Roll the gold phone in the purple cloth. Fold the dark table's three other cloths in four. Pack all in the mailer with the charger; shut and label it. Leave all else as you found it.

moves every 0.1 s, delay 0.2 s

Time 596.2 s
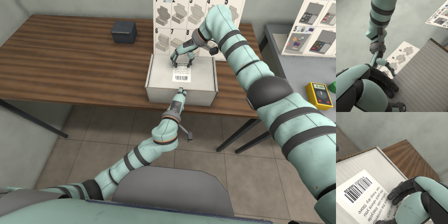C561 R514612368499600498400499508040t513513604i518566605m503566605e560573301 L513622332519570569481571432019t512477605i518444605m503446605e439624246 E506554

L500500506m500495501
L500499506
Rm500502501 L501499507
L501500507499501500500
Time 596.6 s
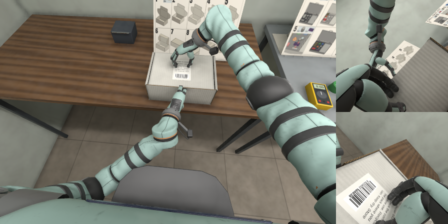C561 R514612368499600498400499508040t513513604i518566605m503565605e560573301 L513622335519570569481571432019t512477605i518444605m503445605e440624248 E506554

L500500506m500495502
L500499506
Rm501502501 L500499506
L500499505
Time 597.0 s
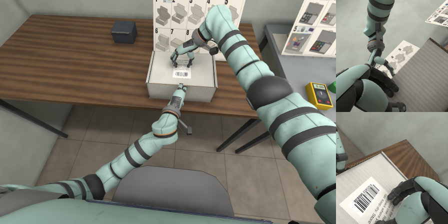C561 R514612368499600498400499508040t513513604i518566605m503566605e560573301 L513622337520571568480571432020t512477605i518444605m503444605e440623250 E506554

L500499503
hold
hold
hold
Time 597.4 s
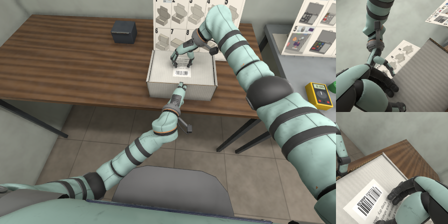C561 R514612368499600498400499508040t513513604i518566605m503566605e560573301 L513622338520571568480571432020t512477605i518444605m504444606e440623251 E506554

Lm500497501
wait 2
R500501498
R500501497
R500501495m501501501
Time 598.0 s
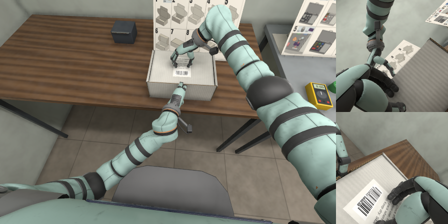C561 R514612368499600498400499508040t513513604i518566605m503566605e560573301 L513622339520571568480571432020t512477605i518444605m504444605e440623251 E506554

R500501493 Lm499496501
R500501492
R501501492m500501501
R501501492 L499500502
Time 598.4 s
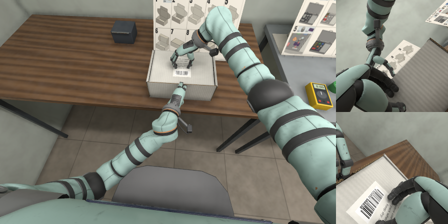C561 R513612366499600498400499508040t513513604i518566605m504566605e562576300 L513622338520571568480571432020t512477605i518444605m503444605e440623251 E506554

R500501493
R500502493
R500502492
R500501492m501500500
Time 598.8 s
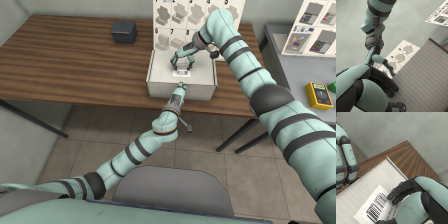C561 R514612363499600498400499508040t513513604i518566605m503566606e564579298 L513622339520571568480571432020t512477605i518444605m503444605e440623251 E506554

R500501492
R500501493
R500501493
R500501492
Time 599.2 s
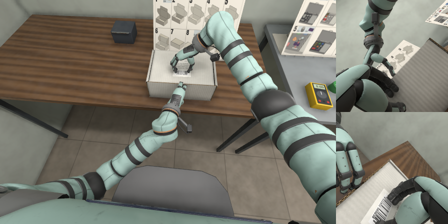C561 R513612360499600498400499508040t513513604i518566605m504566605e566582297 L513622339520571568480571432020t512477605i518444605m503444605e440623251 E506554

R500501492
R500501493m500501500
R499501493 Lm500497501
R499501492
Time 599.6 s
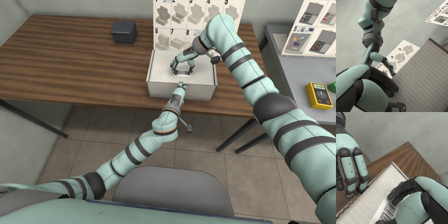C561 R513613357499600498400499508040t513513604i518566605m504565605e568584295 L513622339520571568480571432020t512477605i518444605m503444605e440623251 E506554

R500501493m500501501 Lm500497500
R500501494
R500501496t500500501
R500502497m500501501
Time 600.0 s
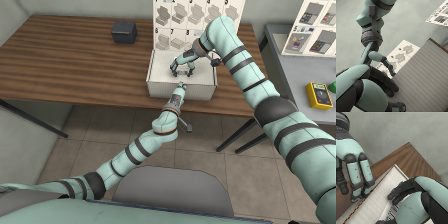C561 R513613355499600498400499508040t513513604i518566605m503566605e569586294 L513622339520571568480571432020t512477605i518444605m504444605e440623251 E506554

hold
hold
Rm500501501 Lm500497502
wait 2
R502498499 L498499497
R503494499t501499499 L496498494m499497501
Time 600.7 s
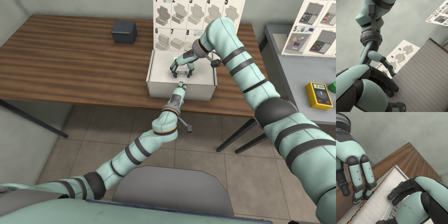C561 R513613354499600498400499508040t512513605i518566605m503565605e570586294 L513622339520571568480571432020t512477605i518444605m504444605e440623251 E506554

R502491499 L496497492m499500500e494500497
R502489498 L495497490m500502499e494500496
R502489498m500499499 L495498490e495501494
R502490498 L496498491e496501495
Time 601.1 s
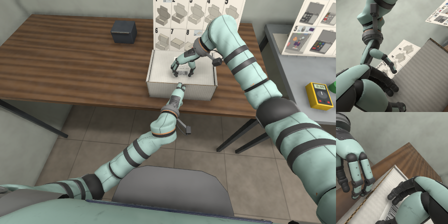C561 R514611354499600498400499508041t513513604i518566605m503567606e571585294 L511622336520571568480570432021t512477605i518444605m503442606e438623248 E506554

R501493499 Lm500501500
Rt500501501
hold
L499498499
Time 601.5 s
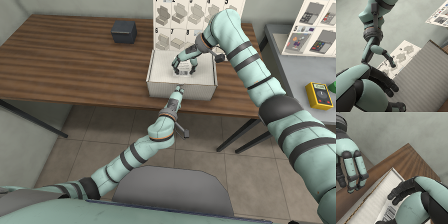C561 R515607354499600498400500508041t513512604i518566605m503565605e572584294 L510621333520571568480571432020t512477605i518444605m503444605e437623247 E506554

hold
hold
L500499499e507501493
Le513502486
